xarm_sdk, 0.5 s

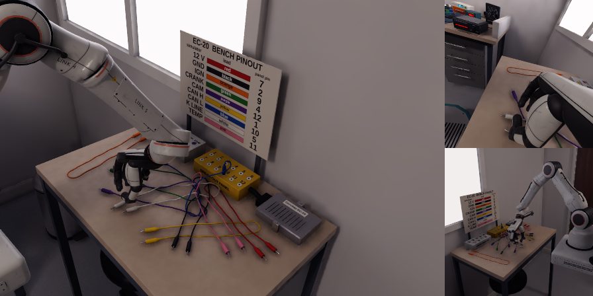R 499 9 35, -30 9 -95, 30 95 -1, 8, tips 24 45 155, 25 88 157, 9 62 106, -14 57 94, -30 56 84. Base. Camera 54 -709 778, 64 52 -57, 66 -75 6
arm.set_servo_cartesian([498.8, 9.4, 35.1, -179.7, -18.5, 162.6])
arm.set_gripper_position(53)
arm.move_thumb(24.4, 45.3, 154.6)
arm.move_index(25.2, 88.4, 156.6)
arm.move_middle(9.1, 61.8, 105.6)
arm.move_ring(-14.1, 56.8, 93.6)
arm.move_little(-30.3, 55.6, 84.0)
base.move(0.0, 0.0, 0.0)

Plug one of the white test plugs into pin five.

arm.set_servo_cartesian([492.3, 10.3, 12.6, -180.0, -18.3, 146.8])
arm.set_gripper_position(55)
arm.move_thumb(25.0, 44.9, 154.6)
arm.move_index(25.1, 88.6, 156.5)
arm.move_middle(9.1, 61.8, 105.7)
arm.move_ring(-14.2, 56.9, 93.5)
arm.move_little(-30.1, 55.8, 83.7)
